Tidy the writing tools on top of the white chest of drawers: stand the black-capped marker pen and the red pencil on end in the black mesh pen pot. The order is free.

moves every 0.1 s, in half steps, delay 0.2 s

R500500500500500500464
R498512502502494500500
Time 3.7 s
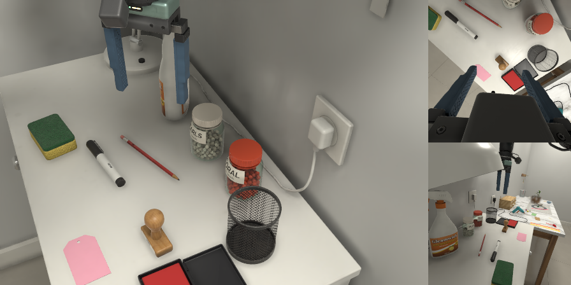C542 R478596383500600500595500469080e404542392

R494534505504484498500
R487552511506476499500
R483560515508470499500
R481564516510466499500
R476564518510466499500e477520506
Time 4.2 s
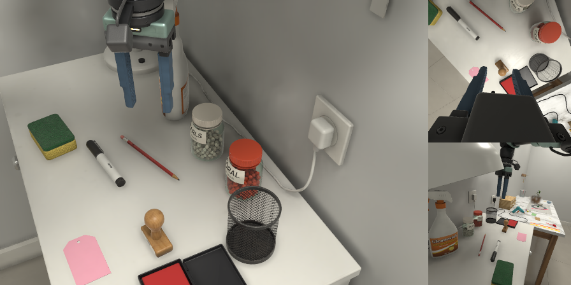C542 R476605385500600504599500483044e402545393

R472562520510468499500e482516504
R468558523510468501500e480516504
R466556525510466501500e478518504
R464554525510466501500
R462554527510466503500
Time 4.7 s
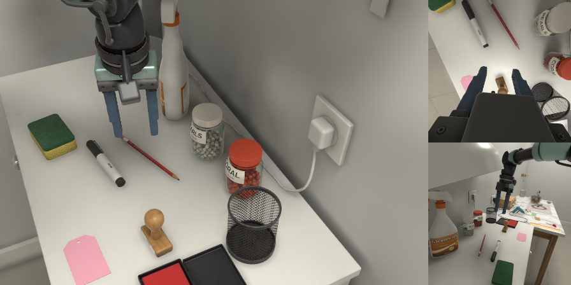C542 R469622391498599513599500515044e397551394

R462554527508468503500
R464558525508468503500
R468560521510468505500e504526498
R475562516508470505500e512526497
R481564512506474504500e508532497
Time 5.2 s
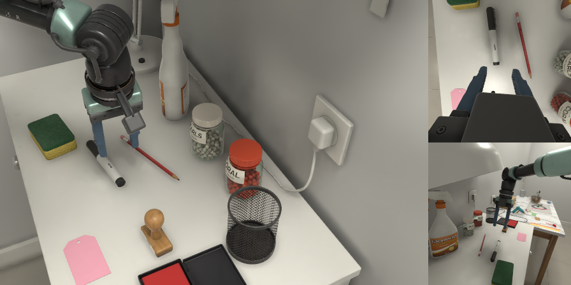C542 R458638398490597520589500546044e392558395

R485556509506482502500e508528497
R494542503
R498524500500498500500
hold
hold
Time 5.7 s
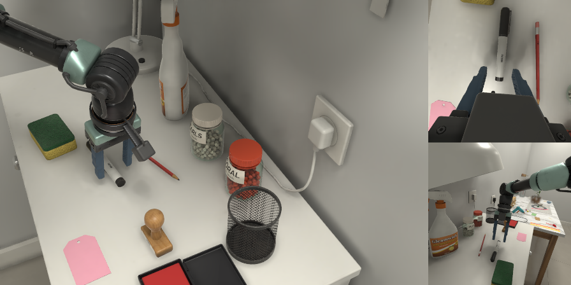C542 R454653400483596522580500561044e394565394

R500500500
R502512502
R502522502
R502524502
R502518500
R500510500
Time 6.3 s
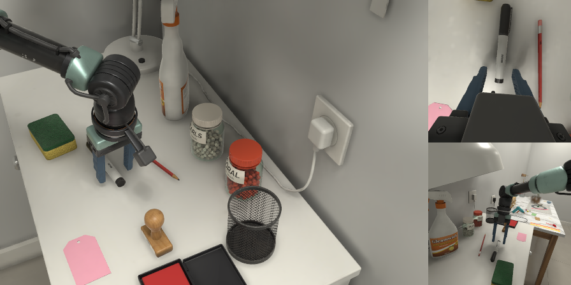C542 R454655400483596522579500561044e395568394

hold
R500500500
R500500500500500500460
R500500500500500500460
R500500500500500500461
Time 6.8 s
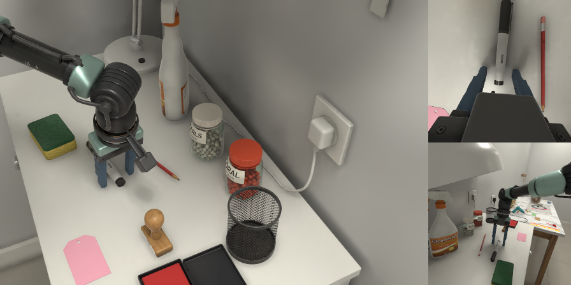C542 R455658400483596522579500561044e395569393

hold
hold
hold
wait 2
R506470495493500493500
R515438489485500485500e469474507
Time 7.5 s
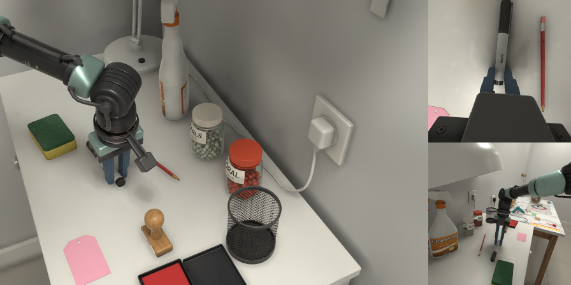C542 R455658400483596522579500561016e395569393

R526420480478498480500e465468507
R539414471474498476500e467474505
R549418466472498474500
R556424461472500474500
R558430461472500474500
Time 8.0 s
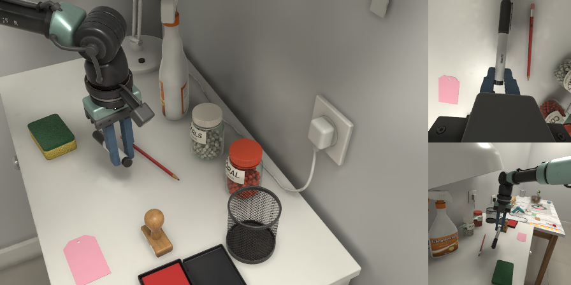C542 R462639395501600504579497562016e388563395

R558436461472498474500
R558440459474500474500e502510498
R560444459474500474500e504510498
R560448459472500474500
R558452459474502474500
